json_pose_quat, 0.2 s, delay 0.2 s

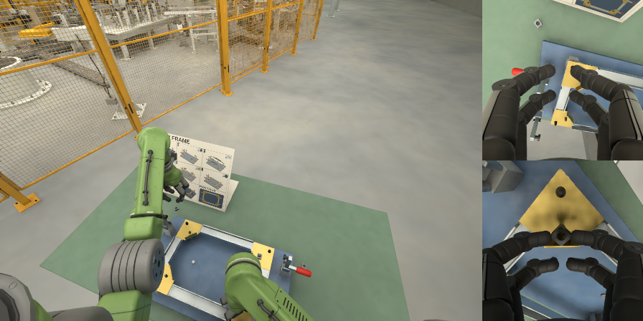R 239 8 948, 0 0 -100, -50 87 0, 18, tips 18 -18 130, 18 16 131, -18 11 129, -18 -13 129. L 522 275 1076, -1 0 -100, -5 -100 0, 17, tips 18 17 146, 18 -17 146, -18 -16 146, -18 17 146. Base. Camera 114 6 1673, 71 4 -70, 6 -100 0
{"right": {"position": [0.239, 0.008, 0.948], "rotation": [0.000, 0.258, -0.966, -0.001], "gripper": 0.018, "thumb": [0.018, -0.018, 0.130], "index": [0.018, 0.016, 0.131], "middle": [-0.018, 0.011, 0.129], "ring": [-0.018, -0.013, 0.129]}, "left": {"position": [0.522, 0.275, 1.076], "rotation": [0.000, 1.000, -0.024, -0.003], "gripper": 0.017, "thumb": [0.018, 0.017, 0.146], "index": [0.018, -0.017, 0.146], "middle": [-0.018, -0.016, 0.146], "ring": [-0.018, 0.017, 0.146]}, "base": [0.000, 0.000, 0.000]}

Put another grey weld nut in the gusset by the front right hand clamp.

{"right": {"position": [0.241, 0.009, 0.939], "gripper": 0.004, "thumb": [0.018, -0.016, 0.129], "index": [0.018, 0.013, 0.129], "ring": [-0.018, -0.012, 0.129]}, "left": {"thumb": [0.018, 0.017, 0.147], "index": [0.018, -0.018, 0.147], "middle": [-0.018, -0.017, 0.146], "ring": [-0.018, 0.018, 0.146]}}
